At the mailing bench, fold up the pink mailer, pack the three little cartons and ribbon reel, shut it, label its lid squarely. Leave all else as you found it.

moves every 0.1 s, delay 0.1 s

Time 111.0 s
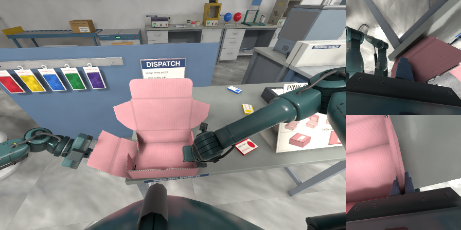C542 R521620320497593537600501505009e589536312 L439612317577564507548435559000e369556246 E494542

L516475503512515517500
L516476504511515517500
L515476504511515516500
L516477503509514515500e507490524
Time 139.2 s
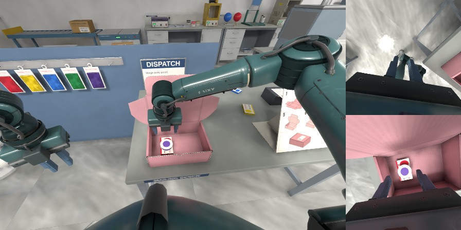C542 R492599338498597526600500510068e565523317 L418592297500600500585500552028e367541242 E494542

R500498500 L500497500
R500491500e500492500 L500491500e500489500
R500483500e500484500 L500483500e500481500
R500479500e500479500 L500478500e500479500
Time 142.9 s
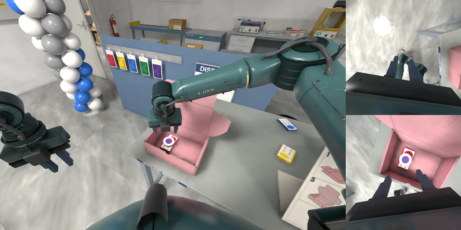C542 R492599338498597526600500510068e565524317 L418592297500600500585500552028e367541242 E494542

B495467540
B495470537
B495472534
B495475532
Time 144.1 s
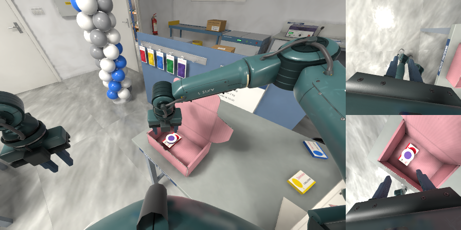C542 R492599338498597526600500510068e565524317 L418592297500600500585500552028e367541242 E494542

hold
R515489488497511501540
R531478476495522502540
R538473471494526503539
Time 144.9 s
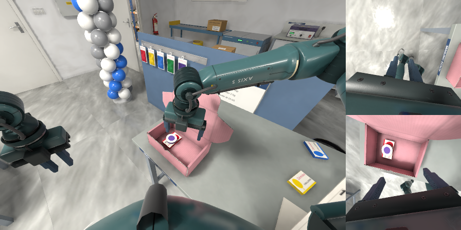C542 R509588325501599517595504470102e584517311 L418592297500600500585500552028e367541242 E494542

R549482485494527499500
R551483486495527498500
R550484487495527498500
R550484487495527498500
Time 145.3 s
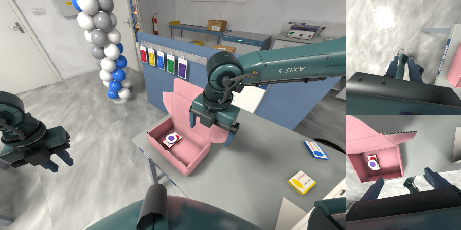C542 R531579317507600506573499432110e601514300 L418592297500600500585500552028e367541242 E494542

R550485488495527498500
R550490489495527497500e532508465
R550498491495527496500e527511467
R549509494496527494500
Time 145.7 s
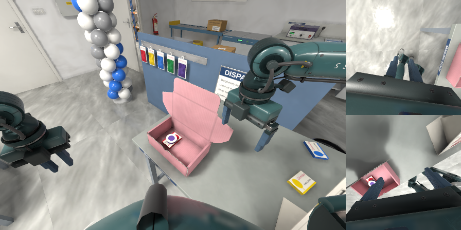C542 R550574313509600497545494411110e617517286 L418592297501600500585500552028e367541242 E494542

R549519497497527493500
R548524499497526492500
R548524499497526492500
R548524499497526492500
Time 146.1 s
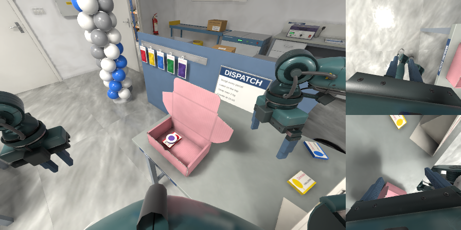C542 R573580311514598486502486401110e626526274 L418592297500600500585500552028e367541242 E494542

R548525498497526492500
R547525498497526492500
R546525499498526492500
R544527499498525491500
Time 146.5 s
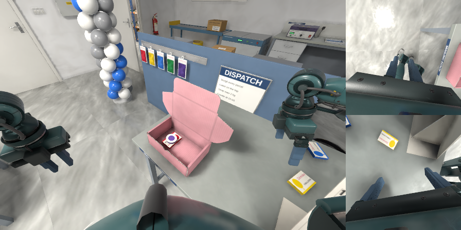C542 R594590310517595476462483409110e631533265 L418592297500600500585500552028e367541242 E494542

R542530500498525490500
R540534501498525488500
R538536501499524488500
R537536501499523488500
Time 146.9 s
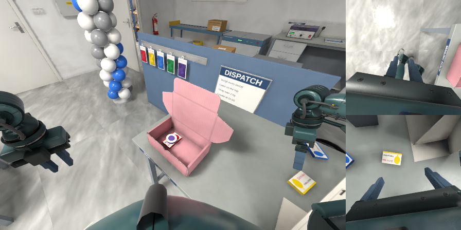C542 R612604310519592465429488431110e632537262 L418592297500600500585500552028e367541242 E494542

R534534500499522488500
R521521501500514492500
R507507501
hold
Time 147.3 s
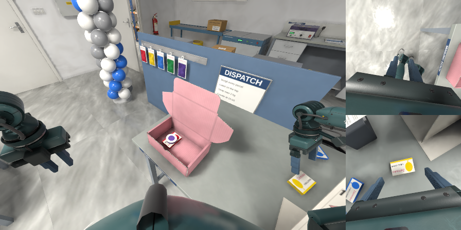C542 R626617311521588457410500455110e630538267 L418592297500600500585500552028e367541242 E494542

hold
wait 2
R499500500
hold
hold
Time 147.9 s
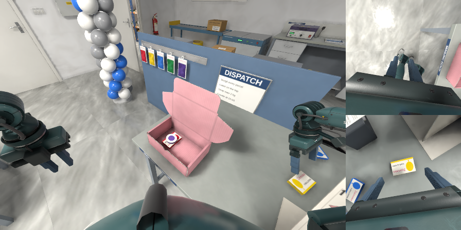C542 R626617311521588458410500455110e630538267 L418592297500600500585500552028e367541242 E494542

hold
R503517494
R505533487e500509499
R507535485e500510498
R506528488
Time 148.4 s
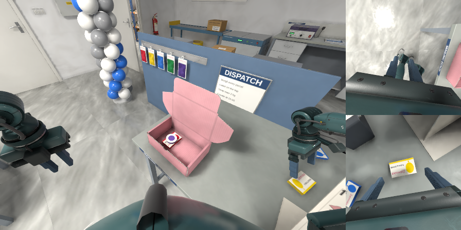C542 R627623308521588458411500455110e630539267 L418592297500600500585500552028e367541242 E494542

R505521491
R504517492
R502510495
hold
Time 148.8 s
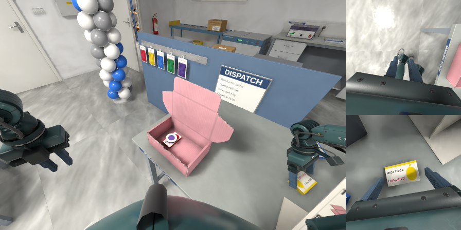C542 R629632304521588458410500455110e630541267 L418591297500600500585500552028e367541242 E494542

hold
R500500500500500500470
hold
hold
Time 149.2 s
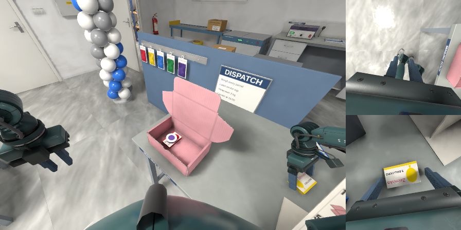C542 R629634303521588458411500455108e630541267 L418591297500600500585500552028e367541242 E494542

hold
hold
hold
hold
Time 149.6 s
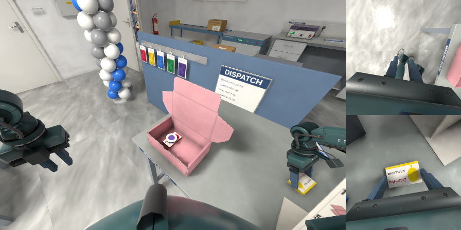C542 R629634303521588458411500455088e630541267 L418591297500600500585500552028e367541242 E494542

hold
R497479500500498500492
R492459499501496501500
R481455496502491503500
R470460493502485504500
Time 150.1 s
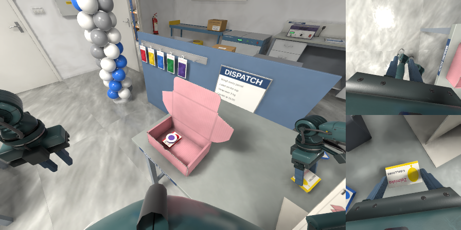C542 R627623303522589460413500452087e632540262 L418591297500600500585500552028e367541242 E494542

R463464492502481505500
R460466492502480505500e502497487
R458469493502479505500
R456472496502479505500
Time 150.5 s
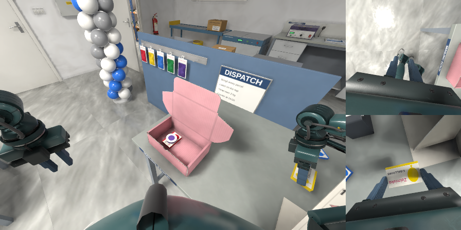C542 R613610300525592470427498432087e634540253 L418592297500600500585500552028e367541242 E494542

R453479500502479504500
R450484505502479503500
R448487507502479502500
R448489508502479502500
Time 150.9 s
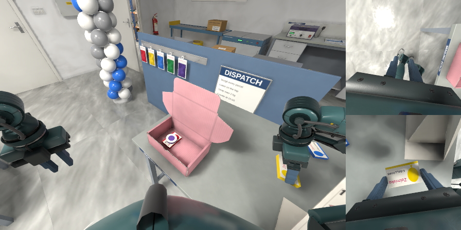C542 R590600300529594483455498411087e632538260 L418592297500600500585500552028e367541242 E494542

R448489508502478502500
R448489508502479502500
R447490509502479501500e467484552
R448491511502479501500e460484550
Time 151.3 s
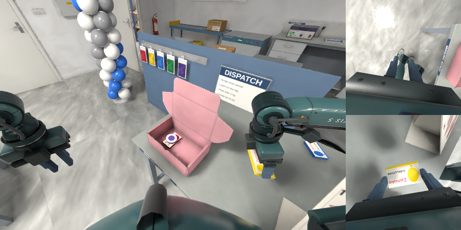C542 R568595304531595496486500401087e624533281 L418592297500600500585500552028e367541242 E494542

R448492512502479500500e456486547
R448495513502479499500e450489544
R452501518502479497500
R456507525502478497500
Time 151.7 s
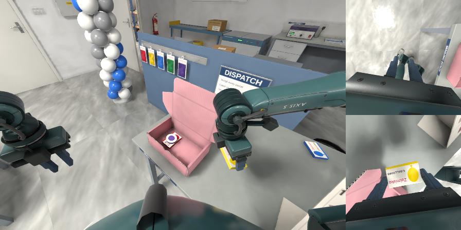C542 R545592309532594509517503402087e605527301 L418592297500600500585500552028e367541242 E494542

R462515531501479496500
R466520536502479495500
R467523538502479495500
R467523539502479495500
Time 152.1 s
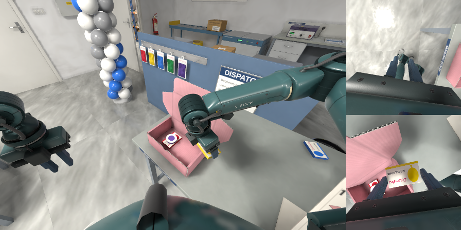C542 R529599322534592521547502412087e585529313 L418592297500600500585500552028e367541242 E494542

R467524539502479495500
R470522537502480495500
R482513523502488497500
R494505509
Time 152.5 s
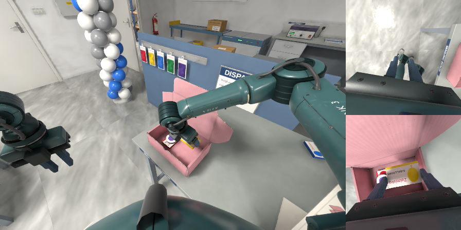C542 R516607336534589531569499427087e568534318 L418592297500600500585500552028e367541242 E494542

hold
R502500501
R501500501500500500500
hold
R501510500
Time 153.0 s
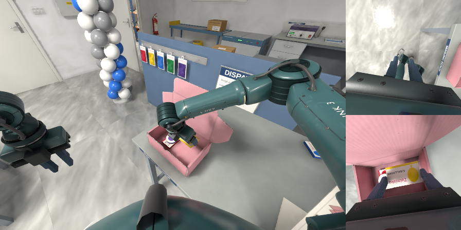C542 R515609338533588534571500430087e567534318 L418592297500600500585500552028e367541242 E494542

R501528500
R501540500
R500541500
R500536499
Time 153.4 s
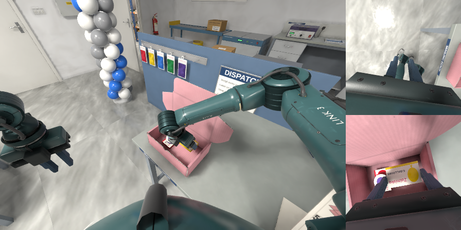C542 R515619338534588533571500430087e565540318 L418592297500600500585500552028e367541242 E494542

R500529499
R500522500
R500517500
R500511500
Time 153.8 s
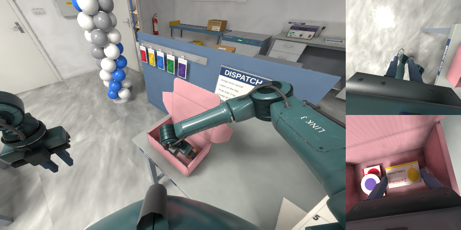C542 R515631338533588534571500430087e563548318 L418592297500600500585500552028e367541242 E494542

hold
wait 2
R500500501500500500500
hold
hold
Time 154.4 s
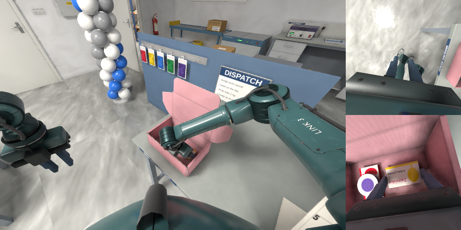C542 R515634339533588534571500430087e562549318 L418593297500600500585500552028e367541242 E494542

hold
R500500500500500500511
hold
hold
hold
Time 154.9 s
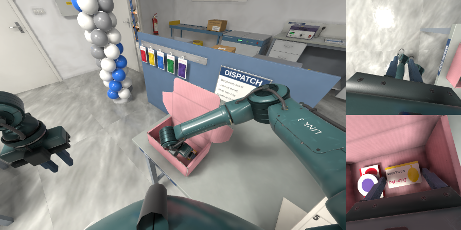C542 R515634339533588534571500430098e562549318 L418592297500600500585500552028e367541242 E494542

hold
R500485499
R500464499499500500500
R501450500
R503448498500500500512
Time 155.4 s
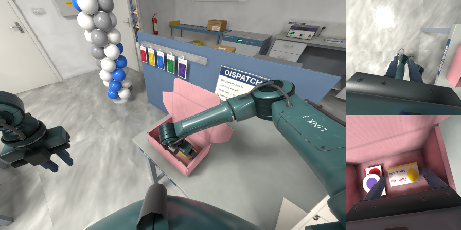C542 R515627338533588534571500430098e564545318 L418592297500600500585500552028e367541242 E494542

R511452493500502500500
R520458486499505500500
R528462480499507501500
R532466476499508501500
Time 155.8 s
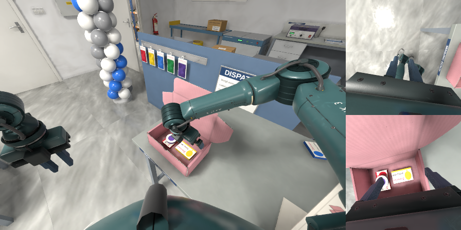C542 R520606335533589532569500428110e572533317 L418593297500600500585500552028e367541242 E494542

R535467474499509500500
R535467474499509500500
R536466474499509500500
R535467475499509500500e535473476
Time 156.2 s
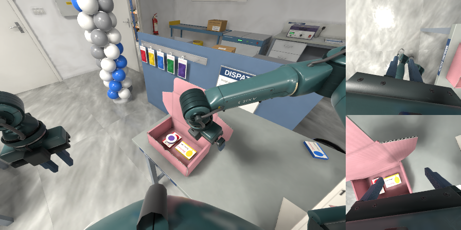C542 R534591324535589527560501420110e587525311 L418593297500600500585500552028e367541242 E494542

R536468476499509501500e532472471
R537470478499509501500e536479467
R540480486499509500500e536489466
R545492497499509500500e537501464
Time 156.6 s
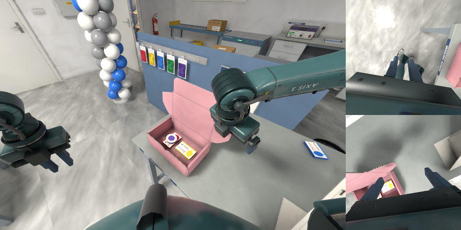C542 R549577314537590522550501413110e603515299 L418593297501600500585500552028e367541242 E494542

R549501507499509500500e539514463
R551506512499509500500e535521464
R552509513499509499500
R552509514500509499500
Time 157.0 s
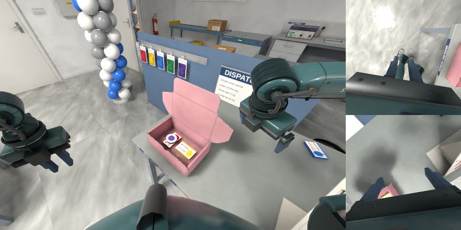C542 R570576315539591516538500408110e619519283 L418593297500600500585500552028e367541242 E494542

R553509514500509499500
R552510514500508499500
R551512516500508499500
R551514517500509499500
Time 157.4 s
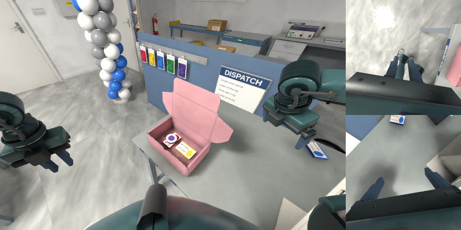C542 R592580321541591511526500403110e629529269 L418593297500600500585500552028e367541242 E494542

R550515517500509499500
R550515517500508499500
R551515518501508498500
R551516518501508498500
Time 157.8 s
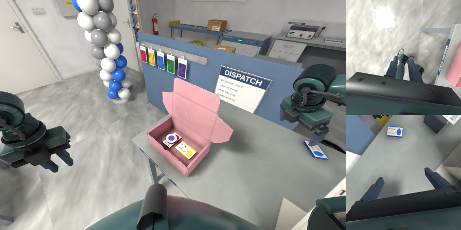C542 R611585327542591505515499401110e631534263 L418593297500600500585500552028e367541242 E494542

R550518517500508499500
R548520515500508499500
R546525513501509498500
R544530510501508497500
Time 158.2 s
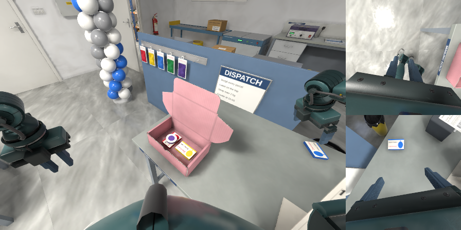C542 R634594335543590499501499400110e631535264 L418593297500600500585500552028e367541242 E494542

R544533508501508498500
R543533508501508498500
R543534508500508498500
R542534508500508498500
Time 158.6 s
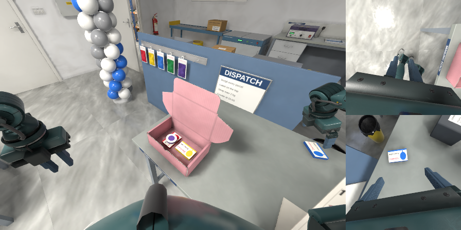C542 R651605338545589495490499401110e629537270 L418593297500600500585500552028e367541242 E494542

R531524506501506498500
R513510504
hold
hold
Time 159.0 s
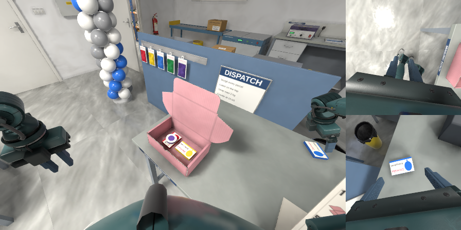C542 R665617341546588490480500402110e625540278 L418593297500600500585500552028e367541242 E494542

R510517501
R520534501500501500500
R520537501500502500500
R517531501
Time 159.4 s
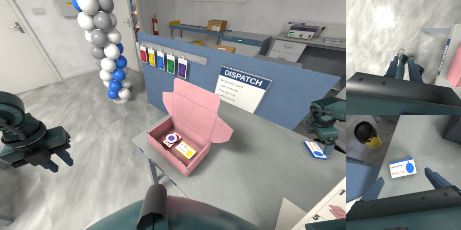C542 R669624341546588490479500402110e623543282 L418593297500600500585500552028e367541242 E494542

R513523500
R510518499
R505511499
hold
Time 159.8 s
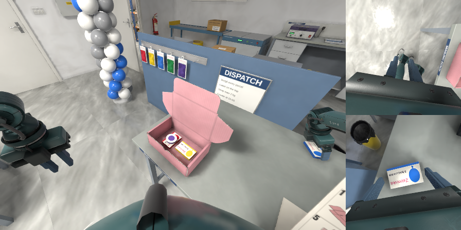C542 R675634341546588490478500402110e617553289 L418593297500600500585500552028e367541242 E494542

hold
R500499500500500500470
hold
hold
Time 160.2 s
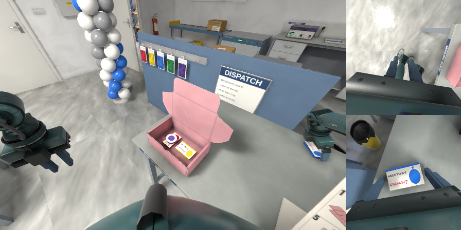C542 R676636341546588490478500402109e616554289 L418593297500600500585500552028e367541242 E494542

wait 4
R500500500500500500492
hold
hold
hold
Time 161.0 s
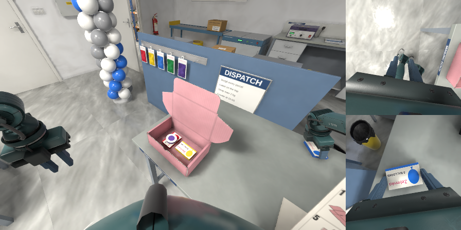C542 R676636341546588490478500402087e616554289 L418593297500600500585500552028e367541242 E494542

hold
R497480499500499500500
R492462496
R481461489500497501500
R470470484499495501500
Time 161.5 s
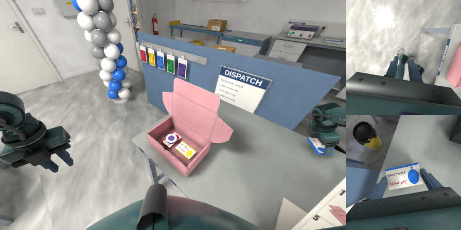C542 R674628340546588490479500402088e621546284 L418593297500600500585500552028e367541242 E494542

R462476482499494501500
R458477480500494501500
R456477478500493502500
R455477477499493502500
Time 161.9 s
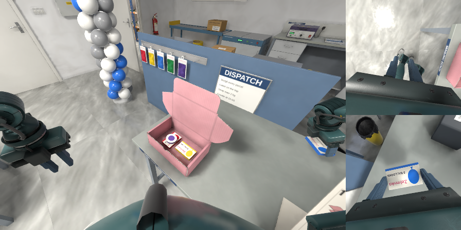C542 R657614332546589496489501401088e630539266 L418593297500600500585500552028e367541242 E494542

R456477480499493502500
R456476484499493502500
R456472491499493501500
R457469498499492501500
